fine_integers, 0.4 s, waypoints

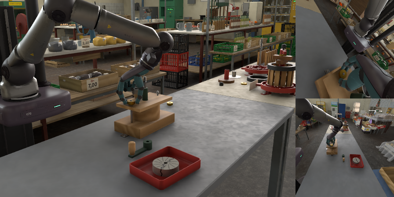R 426 224 127, 0 0 -100, -85 -53 0, 29, tips 15 24 124, 24 67 126, 7 68 125, -10 40 66, -22 39 59. Base. Camera 1155 -554 446, -62 74 -28, 77 64 -1
42633,22358,12747,-27512,15160,52,2852,1494,2435,12415,2366,6745,12568,660,6829,12544,-977,4030,6577,-2153,3940,5935,0,0,0

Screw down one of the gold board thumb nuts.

42614,22387,12756,-27509,15168,43,738,1692,4389,11955,2207,5434,12229,569,5621,12209,-977,4030,6277,-2053,3940,5735,-58,-31,-1
